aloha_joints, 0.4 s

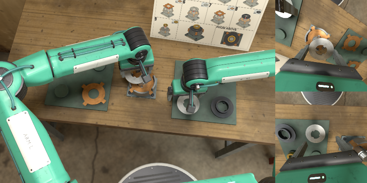R joints 99 38 -106 124 -90 77 -92, 451 -121 75, 0 1 -100, 5 100 1, 102. L joints 104 23 -105 101 100 -79 78, 552 43 123, 0 1 -100, -4 100 1, 86. Torso joints 589. Camera 144 94 1049, 34 -5 -94, -14 -99 0
[1.808, 0.403, -1.832, 1.764, 1.751, -1.373, 1.355, 0.78, 1.731, 0.657, -1.857, 2.157, -1.569, 1.340, -1.613, 0.92, 0.589]

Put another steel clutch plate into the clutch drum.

[1.799, 0.361, -1.835, 1.784, 1.743, -1.351, 1.575, 0.69, 1.710, 0.725, -1.887, 2.215, -1.624, 1.330, -1.659, 0.92, 0.589]
